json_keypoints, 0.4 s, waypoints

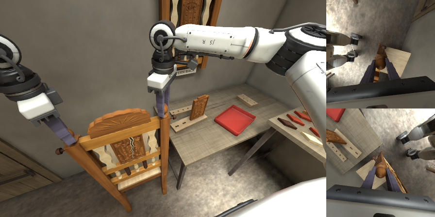R 478 -151 378, 0 0 -100, -72 69 0, 36. L 466 179 379, 0 0 -100, 89 45 0, 35. Base. Head -20 41. Camera 149 -29 697, 70 -26 -66, -34 -94 0
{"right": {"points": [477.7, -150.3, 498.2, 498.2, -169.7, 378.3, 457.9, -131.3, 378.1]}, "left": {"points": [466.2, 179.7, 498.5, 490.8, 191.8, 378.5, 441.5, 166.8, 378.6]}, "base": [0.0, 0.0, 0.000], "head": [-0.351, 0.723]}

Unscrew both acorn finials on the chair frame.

{"right": {"points": [477.7, -150.3, 498.1, 502.6, -173.9, 378.3, 453.7, -127.2, 378.0]}, "left": {"points": [467.0, 180.0, 497.6, 497.4, 195.0, 377.5, 436.5, 164.2, 377.6]}, "base": [0.1, 0.0, -0.001]}
